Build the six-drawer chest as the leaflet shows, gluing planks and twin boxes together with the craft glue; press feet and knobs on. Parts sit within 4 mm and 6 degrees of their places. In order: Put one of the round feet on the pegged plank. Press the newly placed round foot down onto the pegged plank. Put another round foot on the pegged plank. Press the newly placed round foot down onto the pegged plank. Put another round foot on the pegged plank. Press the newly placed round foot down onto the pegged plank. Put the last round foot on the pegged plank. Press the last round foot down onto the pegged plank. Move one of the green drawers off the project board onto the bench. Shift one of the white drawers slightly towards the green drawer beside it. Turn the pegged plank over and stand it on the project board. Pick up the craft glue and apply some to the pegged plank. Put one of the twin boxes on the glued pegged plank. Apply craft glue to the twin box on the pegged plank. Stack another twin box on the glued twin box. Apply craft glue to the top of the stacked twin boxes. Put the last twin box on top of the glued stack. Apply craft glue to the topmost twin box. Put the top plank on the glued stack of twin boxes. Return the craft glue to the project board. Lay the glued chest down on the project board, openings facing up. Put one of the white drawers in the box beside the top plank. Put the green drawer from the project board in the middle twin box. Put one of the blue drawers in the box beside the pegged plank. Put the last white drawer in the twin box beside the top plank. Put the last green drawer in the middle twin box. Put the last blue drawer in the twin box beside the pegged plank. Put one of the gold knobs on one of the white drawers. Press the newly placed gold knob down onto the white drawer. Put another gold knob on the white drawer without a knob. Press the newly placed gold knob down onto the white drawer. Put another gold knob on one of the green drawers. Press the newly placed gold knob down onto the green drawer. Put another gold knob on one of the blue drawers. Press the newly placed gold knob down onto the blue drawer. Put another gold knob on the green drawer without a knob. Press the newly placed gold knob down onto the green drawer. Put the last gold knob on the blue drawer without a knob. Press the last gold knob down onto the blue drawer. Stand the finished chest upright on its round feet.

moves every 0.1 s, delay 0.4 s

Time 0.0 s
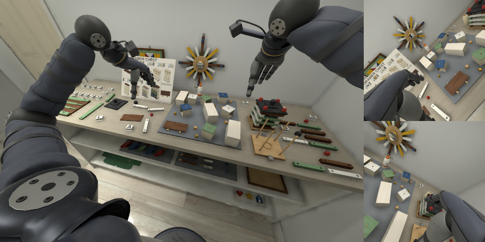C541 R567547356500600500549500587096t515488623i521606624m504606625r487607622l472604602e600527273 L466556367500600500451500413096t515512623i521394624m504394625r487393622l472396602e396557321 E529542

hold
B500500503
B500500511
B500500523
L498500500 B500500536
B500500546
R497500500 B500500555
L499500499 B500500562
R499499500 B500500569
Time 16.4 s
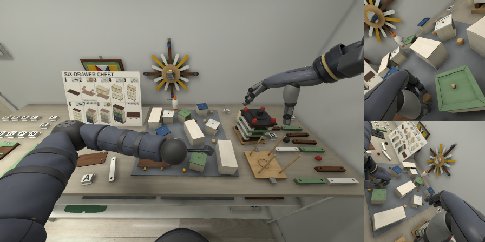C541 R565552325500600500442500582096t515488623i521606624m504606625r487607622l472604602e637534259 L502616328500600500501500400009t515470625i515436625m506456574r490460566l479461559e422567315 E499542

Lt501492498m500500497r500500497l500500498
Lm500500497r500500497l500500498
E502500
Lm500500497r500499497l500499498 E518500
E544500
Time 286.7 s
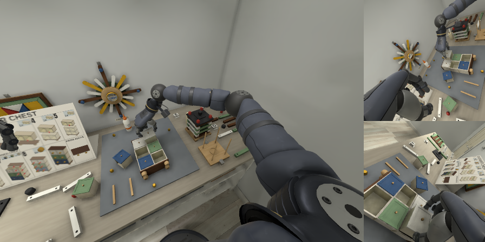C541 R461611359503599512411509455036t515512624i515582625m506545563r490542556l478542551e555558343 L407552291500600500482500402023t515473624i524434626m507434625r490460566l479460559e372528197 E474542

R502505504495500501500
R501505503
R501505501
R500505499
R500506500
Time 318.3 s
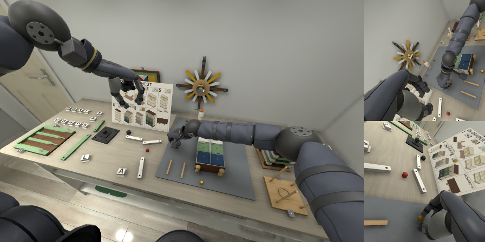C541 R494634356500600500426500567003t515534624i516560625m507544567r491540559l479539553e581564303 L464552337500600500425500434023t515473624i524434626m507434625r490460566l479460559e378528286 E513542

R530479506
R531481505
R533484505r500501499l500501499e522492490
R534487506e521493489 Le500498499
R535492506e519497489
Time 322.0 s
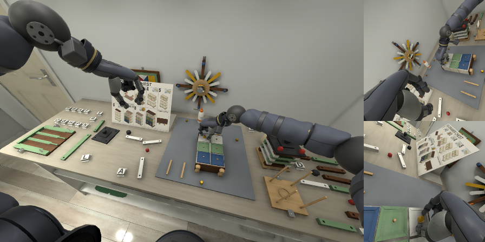C541 R535621362499600500426499567012t515528625i516566626m507544566r490540559l478541553e608559290 L464552338500600500425500434023t515473624i524434626m507434625r490460566l479460559e378528286 E513542

R499489499m500500502r500500502l500500501
R499490499r500500502
Rr500500502
Rm500499501
Rt500504500i500497500m500499501
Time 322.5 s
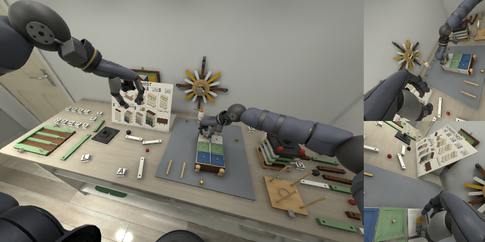C541 R535619362499600500426499567013t515528625i516566626m506544572r490540563l479539559e609557290 L464552338500600500425500434023t515473624i524434626m507434625r490460566l479460559e378528285 E513542

Rt500506500i500494500
Rt500506500
Rt500506500i500494500
Rt500505500i501494500
Rt500506500i501494500
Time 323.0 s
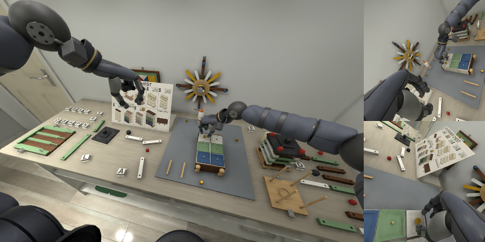C541 R535617362499600500426499567011t515528625i516566626m506544574r490540566l479539560e609555290 L464552338500600500425500434023t515473624i524434626m507434625r490460566l479460559e378528285 E513542

Rt500506500i501493500
Rt500506499i500494499
Rt500508497i501491497r500500499
R500502500t502519492i504481492m500500497r500500497l500500498
R500504500t502516494i503484494l501500497
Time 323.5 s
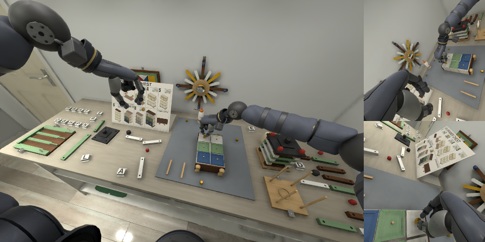C541 R535617362499600500426499567000t515537625i516556626m506543574r490540566l479539560e609556290 L464552338500600500425500434023t515473624i524434626m507434625r490460566l479460559e378528285 E513542

R500506500t501506498i501493498m500500497r500500497l501501497
R500506500t501503499i501497499m500500497r500500497l501501497
R500506500t501506498i500494498m500500497
R501508499t502520492i503481491m500500497r499501498l500500498
R501510499t504532484i506469482m500500497r499501498l500500498
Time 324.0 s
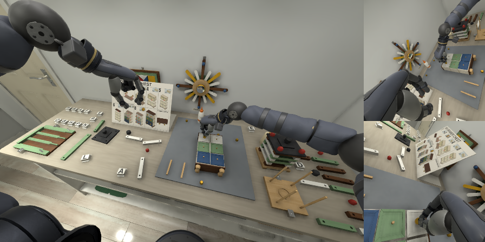C541 R535618362499600500426499567000t515542624i517551625m506544572r491540564l479539558e609556290 L464552338500600500425500434023t515473624i524434626m507434625r490460566l479460559e378528286 E513542

R501512500t505534482i507467480m500500497r500501498l500500498
R501513500t505529485i505471483m500500497r500501498l500501498
Rt505524489i504476488m500501498r500501498
Rt505519492i503482491m500501500
Rt504513495i502487494m500500501r500501500l500500501
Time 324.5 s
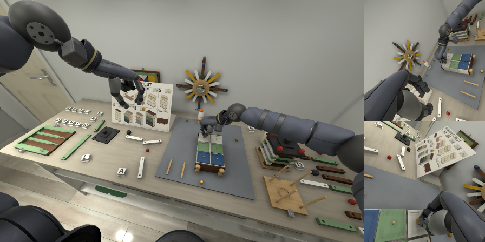C541 R535619363498600501426498567000t513542624i517550625m506544567r490541560l479540554e609557291 L464552338500600500425500434023t515473624i524434626m507434625r490460566l479460559e378528286 E513542

Rt503508498i500493497m500500503r500500502l500499502
Rt503507498i500494498m500499503r500499503l500499503
R502511499m500500503r500500502l500500502
R502502499t503504499i500496499m500500503r500500502l500500502
R502490500t503501500i500499500m500500504r500500502
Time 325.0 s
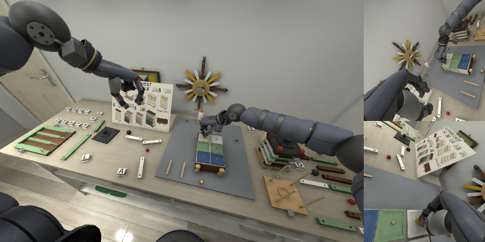C541 R535619363498600501426498567000t513542624i518550625m506544565r490542558l479541552e608557291 L464552338500600500425500434023t515473624i524434626m507434625r490460566l479460559e378528286 E513542

R506481504500502500500t502490500i498511500m500500505l500500502
R512476508501504500500t502484500i499516500m500500504r500500502
R518483511500505500500t501486500r500500502l500500502e505488497
R522492515500506500500e503493498
R524501517500507500500r500500502
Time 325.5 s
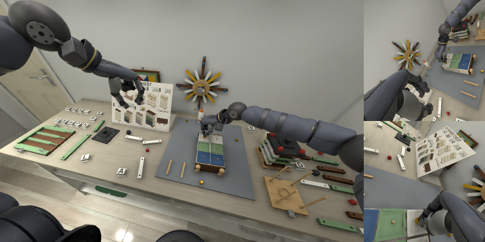C541 R535616362499600500426499567000t514541624i516553626m506544571r490541562l478540556e609556290 L464552337500600500425500434023t515473624i524434626m507434625r490460566l479460559e378528285 E513542

R524507517500507500500l501499501
R523510516500507499500r500499501
R521513514500507499500r500499501
R520517514500506499500
R520521514500506499500
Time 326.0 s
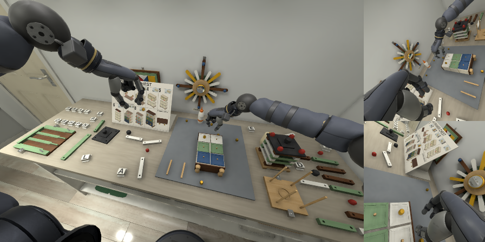C541 R545611369499600501433499574015t515526624i516568626m506544574r490541564l478540558e611553289 L464552338500600500425500434023t515473624i524434626m507434625r490460566l479460559e378528286 E513542

R517520512500505500500
R514517510500504500500
R508510506
hold
R500500500
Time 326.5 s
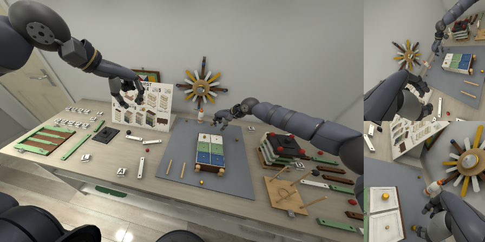C541 R558620377500600500443500582015t515526624i516568626m506544574r490540566l479539559e610558289 L464552338500600500425500434023t515473624i524434626m507434625r490460566l479460559e378528286 E513542

hold
hold
R500509500
R500519500
R500524499e496509502
R500523500500501500500
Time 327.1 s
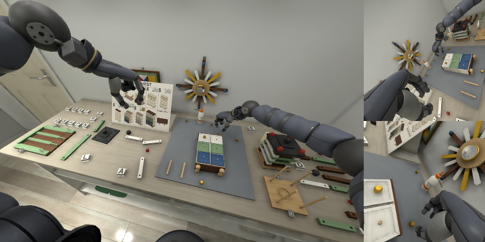C541 R561624380500600500445500584015t515526624i516568626m506544574r490540566l479539559e609561290 L464552338500600500425500434023t515473624i524434626m507434625r490460566l479460559e378528286 E513542

R500520500
R500517500
R500510500
hold
hold
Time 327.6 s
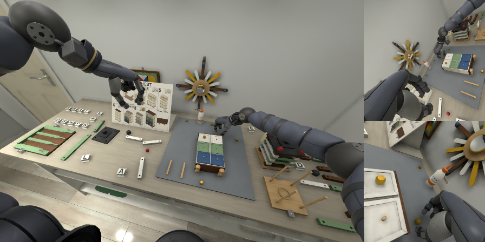C541 R561634380500600500446500584015t515526624i516568626m506544574r490540566l479539559e607565290 L464552338500600500425500434023t515473624i524434626m507434625r490460566l479460559e378528285 E513542

Rt500505500i500494500
hold
Ri500493499
Rt500504500i500493499
Rt500504500i500494500
Rt500504500
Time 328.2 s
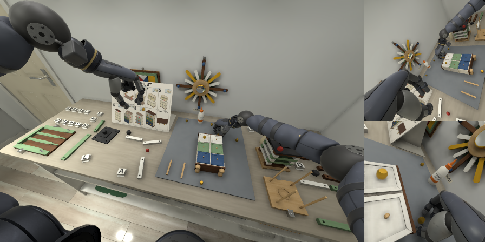C541 R561637380500600500446500584012t515528624i515566626m506544574r490540566l479539559e606567290 L464552338500600500425500434023t515473624i524434626m507434625r490460566l479460559e378528286 E513542

Rt500503499i500497499
Rt500507498i501493497m500500497r500500497l500500498
Rt501508497
Rt501510497i502491497m500500497r500500497l501500497
Rm500500497r500500497
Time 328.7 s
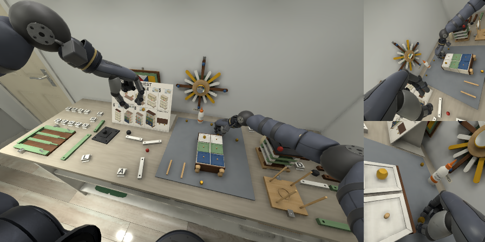C541 R561637380500600500446500584005t515531625i515559626m506544574r490540566l479539559e606567291 L464552338500600500425500434023t515473624i524434626m507434625r490460566l479460559e378528286 E513542

Rm500500497l501501498
Rt501509498i501491497m500500497r500500497l500500498
R500495500
R500484501m500500497r500500497l500500498
R501474503
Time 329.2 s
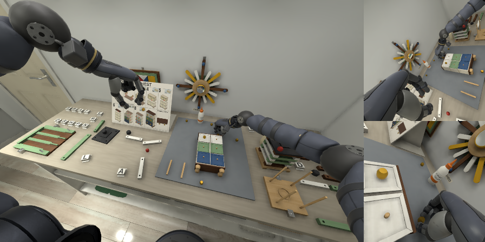C541 R561637380500600500446500584004t515532624i516559625m507544570r490540562l479539556e606567290 L464552338500600500425500434023t515473624i524434626m507434625r490460566l479460559e378528286 E513542

R500469507
R499469509m500500497r499501498l500501498
R498468508e497483504
R496471502e500482502
R493474493m500501499r500502499l500501499e505483498
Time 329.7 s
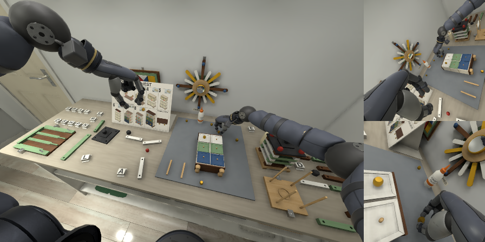C541 R561630381500600500446500584004t515532624i516559625m507544566r491540558l479540553e607565290 L464552338500600500425500434023t515473624i524434626m507434625r490460566l479460559e378528285 E513542

R492479483
R491485475
R490492470
R489496466
R488500465e516490485
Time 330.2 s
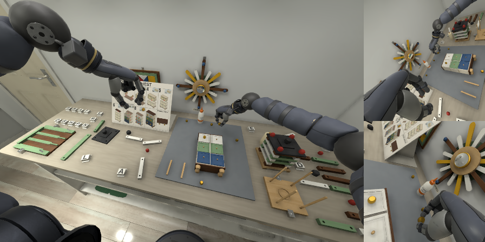C541 R558615381500600500446500584004t515532624i516559625m507545563r490542556l478541551e607556291 L464552337500600500425500434023t515473624i524434626m507434625r490460566l479460559e378528285 E513542

R490505469
R493511476
R496517487
R499519496
R500511500
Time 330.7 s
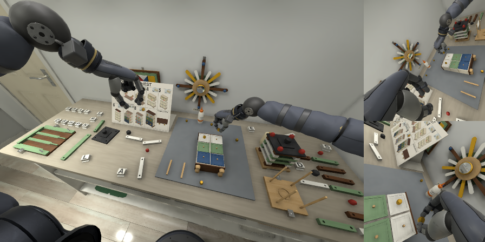C541 R552611364500600501446500584004t515532624i516559625m507545563r490542556l478542551e616550284 L464552338500600500425500434023t515473624i524434626m507434625r490460566l479460559e378528286 E513542

hold
hold
hold
hold
R500503500501500502500
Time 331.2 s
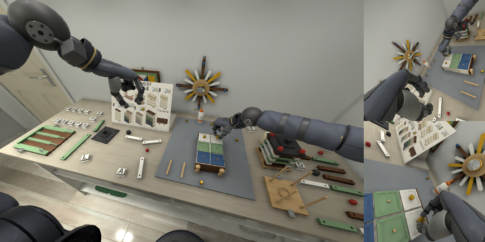C541 R551618359500600500446500584004t515532624i516559625m507545563r490542556l478542551e618552282 L464551337500600500425500434023t515473624i524434626m507434625r490460566l479460559e378528285 E513542

R500506500502500504500
R501508499502500503500
R501507499
R500505500
hold
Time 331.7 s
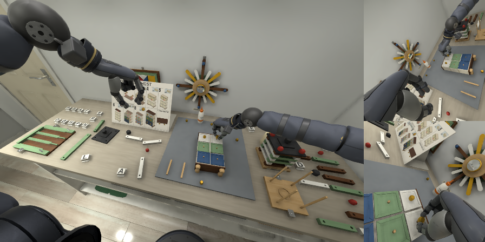C541 R551619359498600501446498584004t515532624i516559625m507545563r490542556l478542551e618553282 L464551337500600500425500434023t515473624i524434626m507434625r490460566l479460559e378528285 E513542

hold
hold
Rt502507498i501493498
Rt500502499i500498499
Rt500499500i500501500
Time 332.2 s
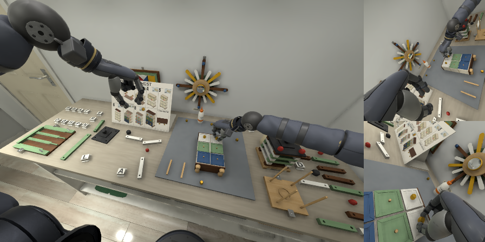C541 R551621359496600502446496584004t515532624i516559625m507545563r490542556l478542551e619555281 L464551338500600500425500434023t515473624i524434626m507434625r490460566l479460559e378528285 E513542

Rt500498500i500502500
Rt500497500i500503500
Rt500496500i500504500
Ri499505500m500498503r500500503l500499504
Rm500499503r500499504l500499503
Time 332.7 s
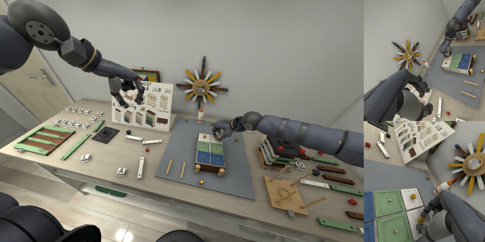C541 R551621359496600502446496584006t515531624i516560625m507545563r490542556l478542551e619555281 L464551338500600500425500434023t515473624i524434626m507434625r490460566l479460559e378528286 E513542

Rm500499507r500498507l501498506
Rm500500504r500499504l500499503
R500499500r500500504l500500503
R500495500m499500502r500500502l500500502
R500491499r500500502
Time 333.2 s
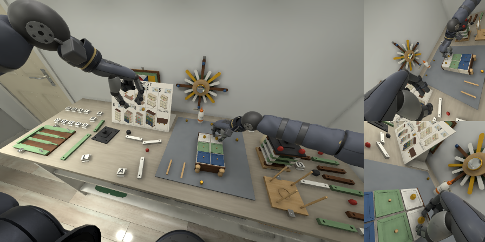C541 R551621359496600502446496584013t515527624i515566625m507544565r490542559l478541554e619555281 L464551338500600500425500434023t515473624i524434626m507434625r490460566l479460559e378528286 E513542

R501489499m500500502r500500502
R501489499m500500502l501500501
R501493499m500500502r500499501
Rm500500502
Rm500500502
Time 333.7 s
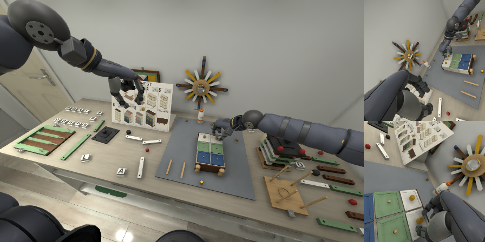C541 R551619359496600502446496584013t515527624i515566626m506543570r490541564l478540558e619554281 L464551338500600500425500434023t515473624i524434626m507434625r490460566l479460559e378528285 E513542

Rt500504500i501495500m500500502l500499501
Rt500505500
Rt500505500i501494500
Rt500504500i500494500
Rt500504500i500495500
Rt499504500i500494500
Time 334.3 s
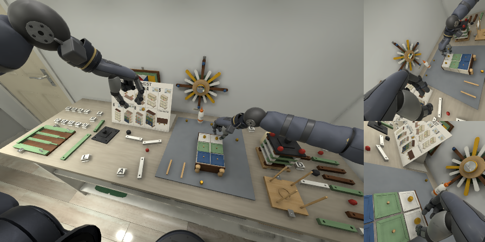C541 R551616359496600502446496584012t515528624i515565626m506543573r490540566l479539559e620553280 L464551338500600500425500434023t515473624i524434626m507434625r490460566l479460559e378528285 E513542

Rt500504500i501494500
Rt500504500i501494500
Rt500505500
R500502500t500505500
R500505500t500505500
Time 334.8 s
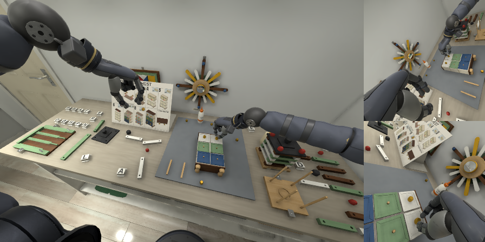C541 R551616359496600502446496584000t515535624i516557626m506543574r490540566l479539560e620553280 L464551338500600500425500434023t515473624i524434626m507434625r490460566l479460559e378528286 E513542

R500506500t500506498i500495498m500500499r500500499l500501499e499500501
R500506500t500504498i500496499m500500498r500501498l500501498e499499501
R500506500t500504498
R501507500t502522491i504479490
R501509499t502516495i503484494m500500498r500500498l501500498
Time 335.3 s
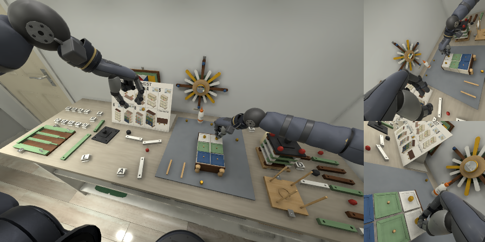C541 R551617359496600502446496584000t515539625i517551626m506543574r490540566l479539560e620554280 L464551338500600500425500434023t515473624i524434626m507434625r490460566l479460559e378528286 E513542

R501511499t501510497i502490496
R502511499t502509498
hold
hold
R501511499t502509497i501492497
